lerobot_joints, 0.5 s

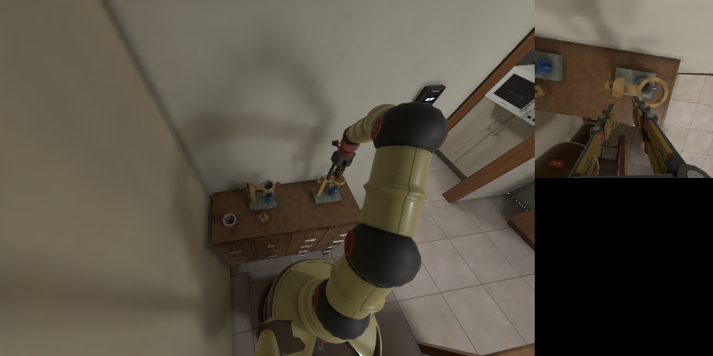R joints 23 22 25 89 2 45 142, 581 -232 256, 0 2 -100, 24 -97 -2, 34. Torso joints 398. Camera 53 179 1020, 59 -6 -81, -11 -99 0
{"j1.pos": 23.4, "j2.pos": 21.7, "j3.pos": 24.6, "j4.pos": 88.8, "j5.pos": 1.6, "j6.pos": 45.3, "j7.pos": 141.8, "grip.pos": 26, "t1.pos": 397.7}

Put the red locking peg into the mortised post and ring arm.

{"j1.pos": 9.8, "j2.pos": 14.9, "j3.pos": 29.8, "j4.pos": 99.2, "j5.pos": 1.3, "j6.pos": 36.9, "j7.pos": 138.0, "grip.pos": 26, "t1.pos": 397.7}
